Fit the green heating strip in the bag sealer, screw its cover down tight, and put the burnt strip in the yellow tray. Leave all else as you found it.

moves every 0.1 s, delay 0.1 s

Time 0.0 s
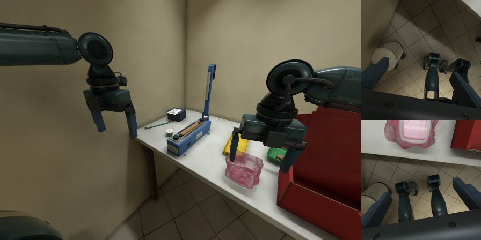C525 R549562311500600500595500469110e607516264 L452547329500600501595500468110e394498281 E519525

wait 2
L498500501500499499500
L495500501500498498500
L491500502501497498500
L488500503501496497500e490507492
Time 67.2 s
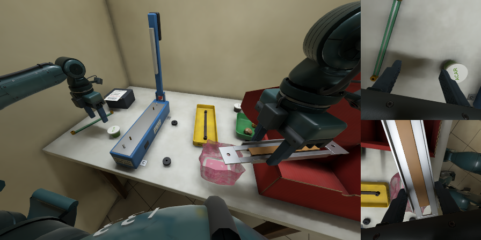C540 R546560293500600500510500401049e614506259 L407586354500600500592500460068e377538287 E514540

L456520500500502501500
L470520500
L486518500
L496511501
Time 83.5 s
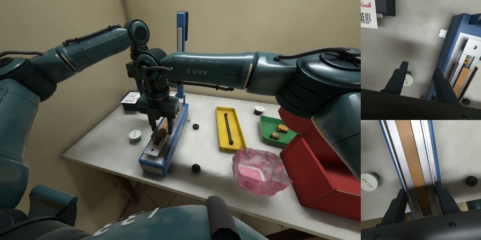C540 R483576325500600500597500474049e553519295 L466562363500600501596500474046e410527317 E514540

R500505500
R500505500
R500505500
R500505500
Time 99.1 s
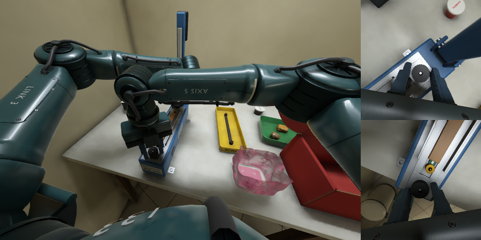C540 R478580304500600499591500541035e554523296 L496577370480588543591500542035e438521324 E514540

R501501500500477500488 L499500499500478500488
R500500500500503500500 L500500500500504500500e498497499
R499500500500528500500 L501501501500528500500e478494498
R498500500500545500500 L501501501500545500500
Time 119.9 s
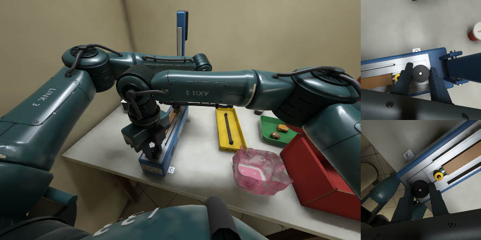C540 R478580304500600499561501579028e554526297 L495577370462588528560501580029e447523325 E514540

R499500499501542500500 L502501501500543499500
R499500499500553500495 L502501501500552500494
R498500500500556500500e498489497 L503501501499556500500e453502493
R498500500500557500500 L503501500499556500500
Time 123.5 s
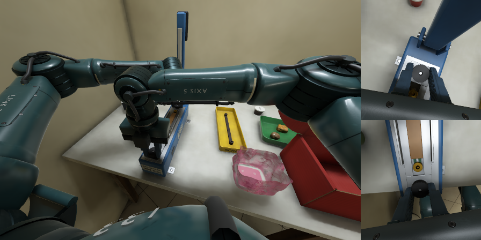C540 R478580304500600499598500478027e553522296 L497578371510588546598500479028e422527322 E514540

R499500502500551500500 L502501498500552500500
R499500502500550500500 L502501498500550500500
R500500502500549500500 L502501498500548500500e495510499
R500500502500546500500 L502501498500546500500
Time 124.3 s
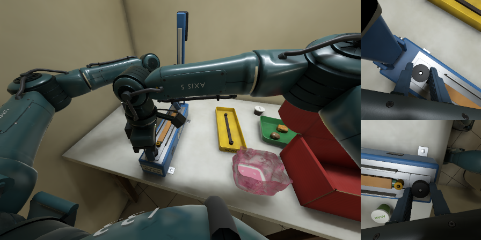C540 R477580305499600500509500400036e552515294 L498578369547588504510499400033e413536320 E514540

R500500498500464500500e500504501 L499500502501464501500e490488494
R500500499500456500500 L499500502500456500500
R501500499500453500500 L499499502500453500500
R502500499500452500500 L498500502500452500500
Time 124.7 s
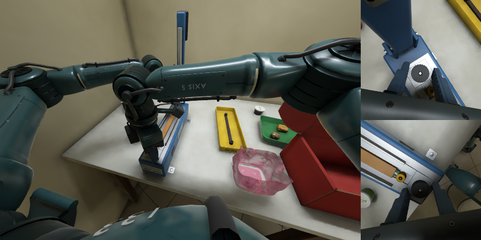C540 R477580304499600500558500418041e552517294 L498578370538588527558500419041e411532318 E514540

R501500498500450500500 L498500501500450500500e519484506
R502500499500447500500 L498500501500447500500
R502500500500445500500 L497499501501444500500
R503501501500444500500 L497500501501443500500e544490511
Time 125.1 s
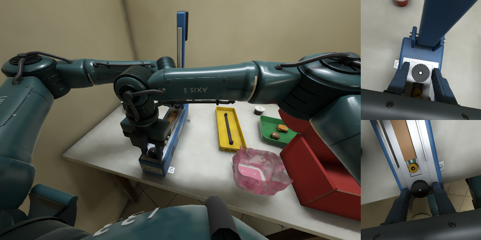C540 R478580304499600499598501479041e553521296 L497578370510588546598500479041e418526321 E514540

R502501500500443500494 L497500500501443500494
R502500500500443500500 L498499500500443500500
R501500501500447500500 L498500498500447500500e546501505
R501500502500457500500 L499500498501457500500
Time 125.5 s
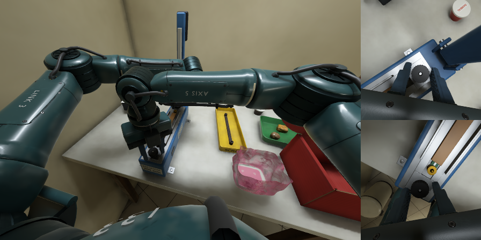C540 R478580304500600499587501549041e554525297 L496578370477588541587500549035e437524325 E514540

R501500501500470500500 L499499499501470500500
R500500500500485500500 L499500499500485500500
R500500500
hold
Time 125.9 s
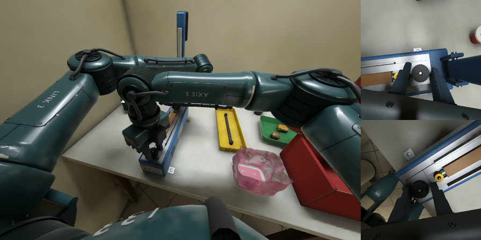C540 R479580304500600499556501583035e554527297 L495578370461588526556501583035e448525325 E514540

hold
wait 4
R500501500
hold
hold
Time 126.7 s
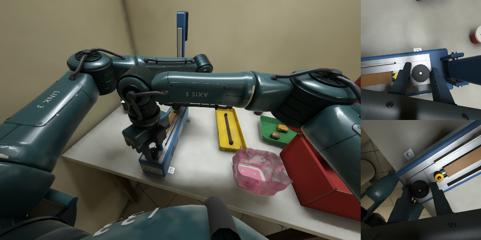C540 R479580304500600499557501582035e554527297 L495578370461588526556500583035e448525325 E514540

hold
R500500500500507500484 L500500501500507500484
R500500500500515500500 L501500501500515500500
R499500499500519500500 L501500501500519500500
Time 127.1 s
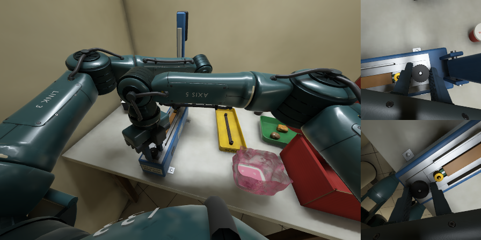C540 R479581304500600499562501578029e554527297 L495578370462588529562501579028e447525325 E514540

R500500500500519500500 L501500500500519500500
R500500500500519500500 L501500500500519499500e483494498
R500500500500519500500 L501500500499519499500
R500500500500519500490 L501500500500519500490
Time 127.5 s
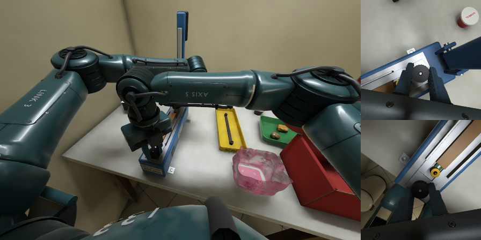C540 R478581304500600499581501558027e554526297 L496578370472588538581500559027e441524325 E514540

R500500500500519500500 L501500500500519500500
R500500500500519499500 L501500500499519500500
R500500500500519500500 L501500500499519500500
R500500501500519500500e500492498 L501500500499519500500
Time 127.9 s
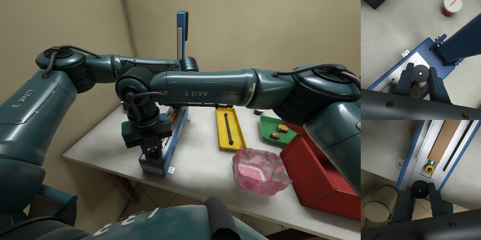C540 R478581304500600499594501534027e554525297 L496578370484588545594500534026e434524324 E514540

R500500501500519499500 L501500500499518500500
R500500501500519500500 L501501499499518500500
R500500501500519500500 L501501499499519500500
R500500501500519499500 L501501499499519500500e485500496
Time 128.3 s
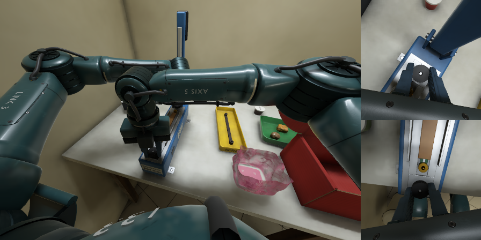C540 R478580304499600499600501507027e554522296 L496577371496588548600500507026e427525323 E514540

R500500501500519499500 L501501499499519500500
R500500501500519499500 L501501499499519500500
R500500501500519499500 L501501499499519500500
R500500501500519499500 L501501499499519500500
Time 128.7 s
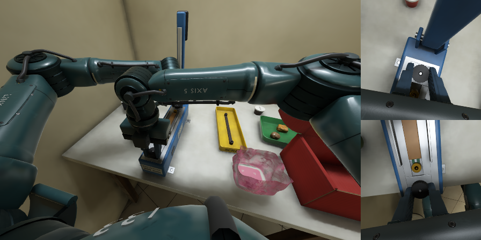C540 R477580304499600499598501479027e553521296 L497577371510588547598500479026e421525321 E514540

R500500501500519499500 L501501499499519500500
R500500501500519499500 L501501499499518500500
R500500501500519500500 L501501499499518500500
R500500501500519500500 L501501499499519500500
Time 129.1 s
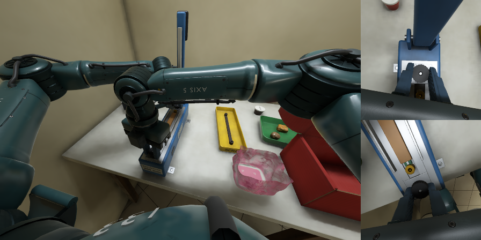C540 R477580304499600499588501453027e553520295 L497577371522588543589500454026e416528320 E514540

R500500501500519500500 L501501499499519500500e492503497
R500500501500519499500 L501501499499519500500
R500500501500519499500 L500501499499519500500
R500500501500519500500 L500501499499519500500
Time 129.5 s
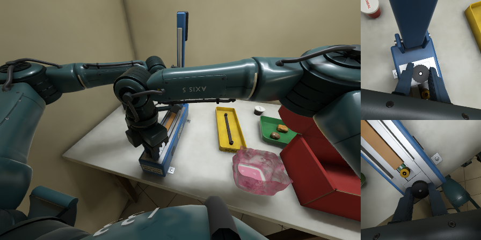C540 R477581304499600500574500433027e553519295 L497578370532588536575500433026e412530319 E514540

R500500501500519500500 L500501499499519500500
R500499501500519500500 L500501499499519500500
R500499501500519500500 L500501499499519500500
R500499501500519500500 L500501499499518500500
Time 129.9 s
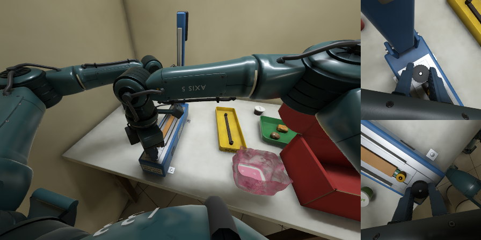C540 R477581304499600500550500414027e552517295 L498578370541588524550501413026e410532318 E514540

R500499501500518500500 L500501499499517501500e504501502
R500499501500514500500 L500501499499514501500
R500500500500495500500 L500500500500494500500
hold
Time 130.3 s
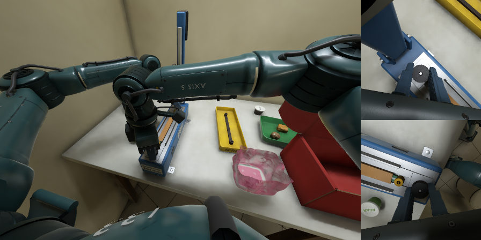C540 R477580304499600500532500405027e552516294 L498577370545588515531501405026e411533319 E514540

hold
L500500500
hold
L500500500500503500500
L500499499499510500500
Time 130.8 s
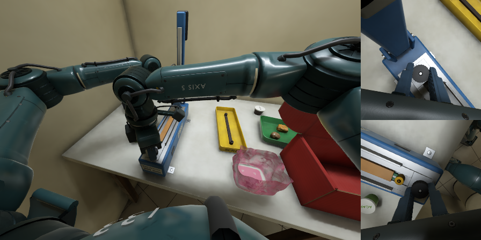C540 R477580304499600500539500408027e552516294 L498577370544588520540501408026e411533318 E514540

L500499499499515500500
L500499499499516500500
L500499499499516500500
R500500500500499500500 L500499499499516500500
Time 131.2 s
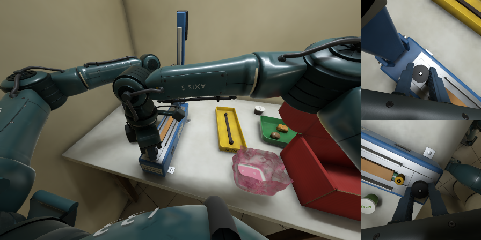C540 R477580304499600500539500408027e552516294 L498577369546588511523501403026e412534319 E514540

L500499499499514500500
hold
hold
hold
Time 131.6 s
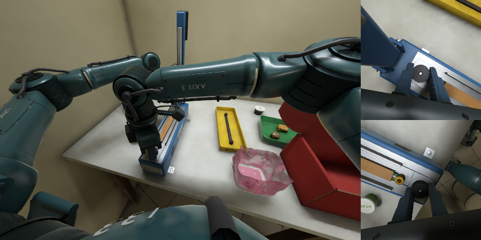C540 R477580304499600500540500408027e552516294 L498577369548588503505501400026e414536320 E514540

L499499500499489500510
L499499501499476500515
L499499501499464501500
L499500502500457501500
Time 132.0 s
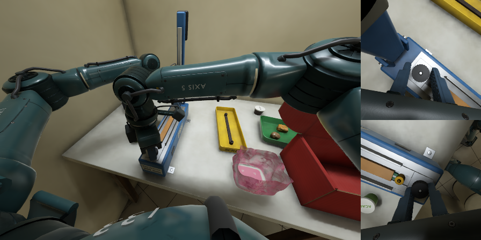C540 R477580304499600500540500408027e552516294 L498577369547588510521500402035e412535319 E514540

L499500502500453500500e501485499
L498500502500452499494
L499500501500451500500
L498500501500450500500e528485509
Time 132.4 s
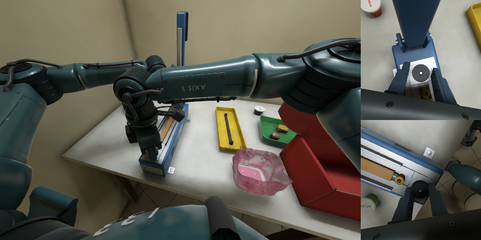C540 R477581304499600500540500408027e552517294 L497578370527588539581500442036e412530319 E514540

L498499501500454500500
L498499501500462500500
L499500500500476500500
L499500499500489500500
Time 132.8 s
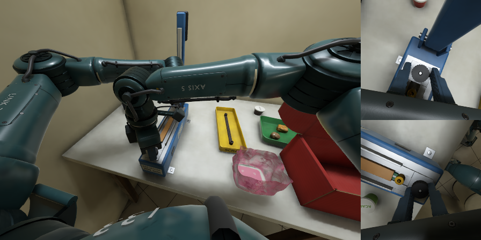C540 R477581304499600500540500408027e552517294 L496577370501588547600500498035e423525322 E514540

L499500500
hold
L501501500500501500484
L501501499500506500500
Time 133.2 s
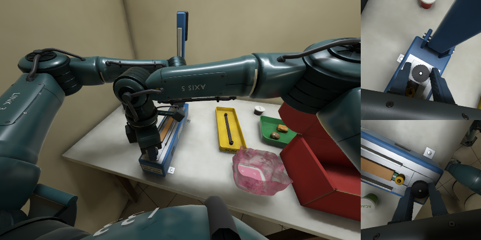C540 R477581304499600500540500408027e552517294 L496577370498588547600500503035e425525323 E514540

L501500500500513500500
L501500500500518499500
L501500500500519499500
L501500500500519500500e485501495
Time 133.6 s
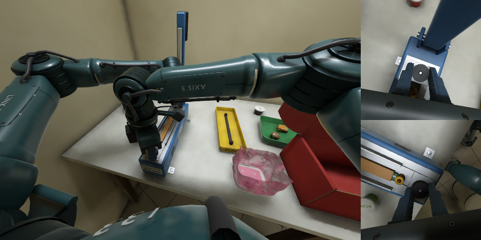C540 R477581304499600500540500408027e552517294 L497577370506588547599500488027e422526322 E514540

L501500500500520500490
L501500500499520500500
L501500500499520500500
L500500500500495500500
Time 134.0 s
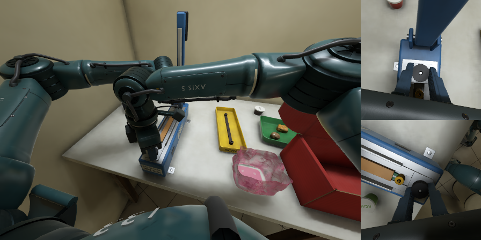C540 R477581304499600500540500408027e552517294 L497577370519588543591500458027e417527320 E514540

hold
hold
hold
hold
R500500501500506500500 L500500500500505500500
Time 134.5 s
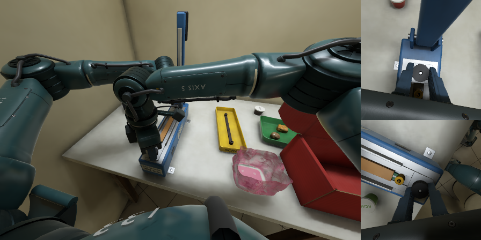C540 R477581304499600500540500408027e552517294 L497577370517588544593500464027e417528320 E514540

R500500501500513499500 L501500500500511499500
R500499501500515499500 L501500500500514499500
R500499501500515499500 L501500500500515499500
R500499501500515499500 L501500500500516499500
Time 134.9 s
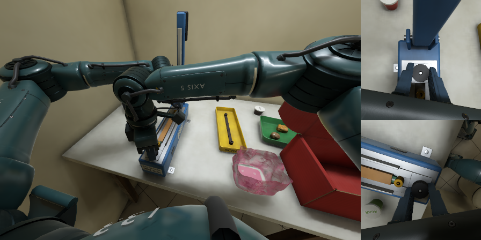C540 R477581305499600500525500403027e552516294 L497577370522588542588500453027e415528320 E514540

R500499501500514499500 L501500500500515500500
R500499501500509499500 L501500500500510500500
Le498499499
hold
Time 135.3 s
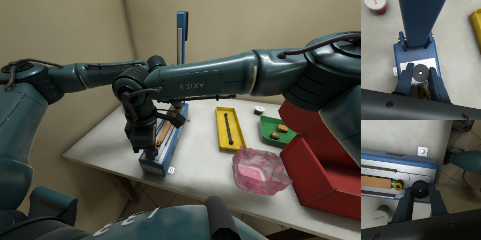C540 R477581305500600500511500401027e551515294 L497577370528588538580500440027e413530319 E514540

hold
R500499501500505500500
R500499501500510500500
R500499501500512500500
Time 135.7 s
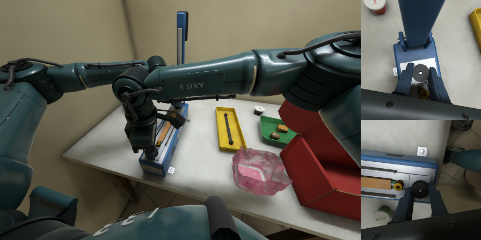C540 R477581305500600500507500400027e551515294 L497577370528588538580500440027e413530319 E514540

R500499501500511500500
R500499501500508500500
hold
hold
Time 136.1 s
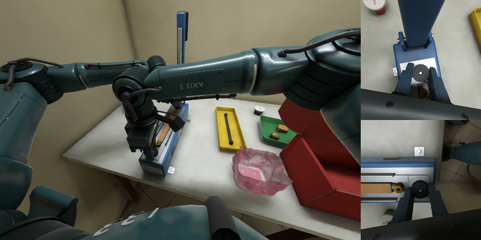C540 R477581305500600500496500400027e551514293 L497577370528588538580500440027e413530319 E514540

L501500500500506500500
L501500500500511500500
L501500500500513500500
L501500500500513500500
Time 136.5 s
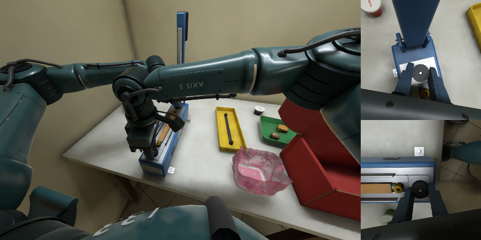C540 R477581305500600500496500400027e551514293 L497577370531588536575500434027e412530319 E514540

L501500500500510500500
hold
hold
R500499500500501500510 L500500500500503500510
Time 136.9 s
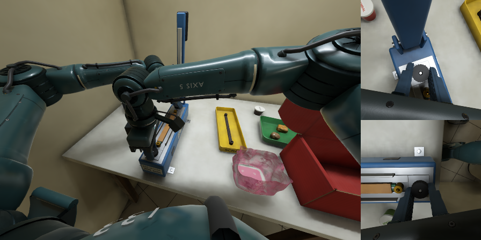C540 R477581305500600500495500400027e551514293 L497577370534588533569500428027e411531318 E514540

hold
R500500500
hold
R500499499 L500498499
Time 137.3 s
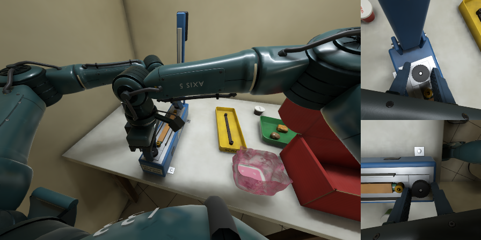C540 R477581305500600500495500400037e551514293 L497577370535588532568500426037e411531318 E514540

R500487499 L500488499
R502475498500499500503 L501476498500499500505
R507470495500493500500 L502466489500495500500e501481497
R513472491500487500504 L504463478500490500506e500476495
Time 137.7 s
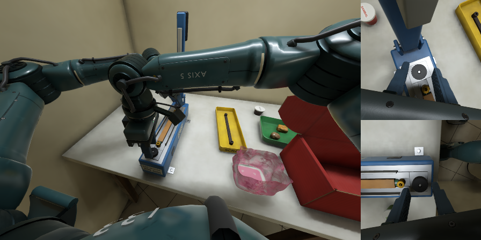C540 R477574305500600500496500400040e552512293 L498571369535588533568500427042e411529318 E514540

R517475488500484500500 L504465472500487500500
R519477487500482500503 L504470472500487500500
R520478487500481500500 L503479478500490500500
R520479486500481500503 L502486485500494500500
